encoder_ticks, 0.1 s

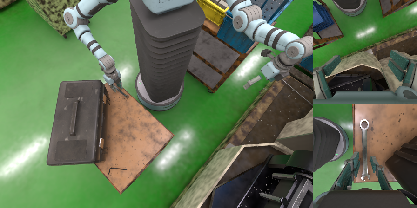R joints -38 51 114 37 -64 -5, 182 -394 772, 11 -4 -99, 44 -90 8, 32. L joints 69 0 46 0 -115 0, 552 212 1037, 0 0 -100, 0 100 0, 120. Torso joints 402. Camera 683 -351 1670, -32 15 -94, 39 92 1
1617,2628,3342,2464,1325,1993,32,2835,2048,2570,2048,739,2047,120,402

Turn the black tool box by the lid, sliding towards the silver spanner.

1594,2681,3399,2474,1314,2058,32,2835,2048,2569,2048,739,2047,120,402
